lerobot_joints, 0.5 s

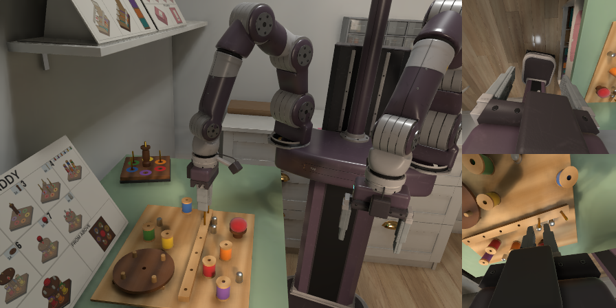R joints 33 11 39 109 0 21 50, 314 -356 874, 0 0 -100, -99 -12 0, 20. L joints -21 16 23 100 0 41 21, 410 55 955, 0 0 -100, 0 -100 0, 94. Torso joints 683. Base. Camera 1037 -24 1377, -86 -31 -41, -36 93 4
{"right_j1.pos": 33.2, "right_j2.pos": 10.6, "right_j3.pos": 39.2, "right_j4.pos": 109.2, "right_j5.pos": -0.3, "right_j6.pos": 20.9, "right_j7.pos": 50.5, "right_grip.pos": 21, "left_j1.pos": -20.8, "left_j2.pos": 16.1, "left_j3.pos": 22.6, "left_j4.pos": 100.4, "left_j5.pos": 0.0, "left_j6.pos": 40.9, "left_j7.pos": 20.9, "left_grip.pos": 100, "t1.pos": 683.5, "forward.pos": 0.0, "left.pos": 0.0, "turn_left.pos": 0.0}

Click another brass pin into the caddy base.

{"right_j1.pos": 33.1, "right_j2.pos": 13.3, "right_j3.pos": 40.8, "right_j4.pos": 107.8, "right_j5.pos": -0.3, "right_j6.pos": 18.0, "right_j7.pos": 50.5, "right_grip.pos": 21, "left_j1.pos": -20.8, "left_j2.pos": 16.2, "left_j3.pos": 22.6, "left_j4.pos": 100.3, "left_j5.pos": 0.0, "left_j6.pos": 40.9, "left_j7.pos": 20.8, "left_grip.pos": 100, "t1.pos": 683.4, "forward.pos": 0.0, "left.pos": 0.0, "turn_left.pos": 0.0}
